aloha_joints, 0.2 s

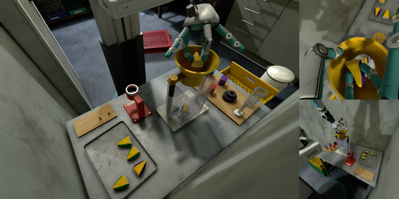R joints -13 15 132 96 -24 117, 572 14 363, 55 -29 -79, -70 37 -62, 50, tips 0 -33 147, 113 -37 129, 19 26 147, -19 27 146, -113 -37 129. Torso joints 878. Camera 817 -334 673, -50 30 -81, 54 84 -3
[-0.222, 0.255, 2.300, 1.679, -0.413, 2.044, 0.32, 0.000, -0.033, 0.147, 0.113, -0.037, 0.129, 0.019, 0.026, 0.147, -0.019, 0.027, 0.146, -0.113, -0.037, 0.129, 0.878]

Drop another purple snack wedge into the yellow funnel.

[-0.223, 0.255, 2.300, 1.679, -0.413, 2.045, 0.30, 0.000, -0.033, 0.147, 0.113, -0.037, 0.129, 0.017, 0.026, 0.146, -0.017, 0.027, 0.146, -0.113, -0.037, 0.129, 0.878]
